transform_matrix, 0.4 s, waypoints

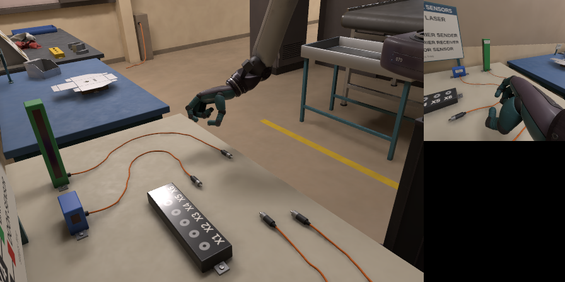R 561 -292 112, 52 37 -77, 77 -59 23, 14, tips 17 26 106, 17 67 108, 6 44 74, -10 40 66, -21 39 60. Base. Camera 849 473 501, -33 -81 -48, -91 41 -6
matrix: 0.371 0.771 0.518 0.561 0.712 -0.594 0.374 -0.292 0.596 0.230 -0.769 0.112; gripper: 0.014; thumb: 0.017 0.026 0.106; index: 0.017 0.067 0.108; middle: 0.006 0.044 0.074; ring: -0.010 0.040 0.066; little: -0.021 0.039 0.060
base: 0.000 0.000 0.000

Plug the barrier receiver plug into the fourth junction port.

matrix: 0.095 0.982 0.162 0.529 0.863 -0.162 0.478 -0.280 0.496 0.094 -0.863 0.058; thumb: 0.017 0.027 0.106; middle: 0.006 0.044 0.075; ring: -0.010 0.040 0.067
